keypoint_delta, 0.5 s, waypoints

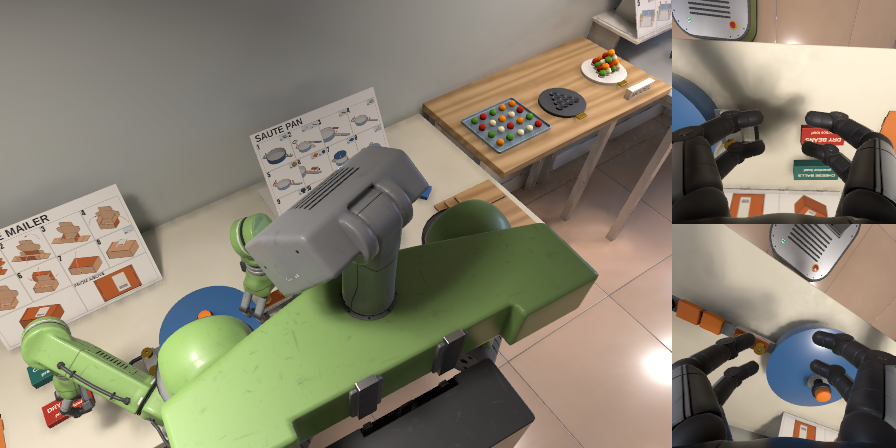R -193 1043 633, -2 100 0, -46 -1 -89, 59, tips 18 -37 139, 18 38 138, -18 38 138, -18 -38 139. L -548 1082 429, 0 100 0, -85 0 -53, 40, tips 19 28 131, 18 -28 131, -18 -28 130, -18 28 130. Base. Camera 2041, -3 77 64, 100 3 0

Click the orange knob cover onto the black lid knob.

R513498502501500494505501502t500501499i500500500m500500500r500500500 L500500500495501498503501503t500500501i500500500m500500500r500500500 B500500500
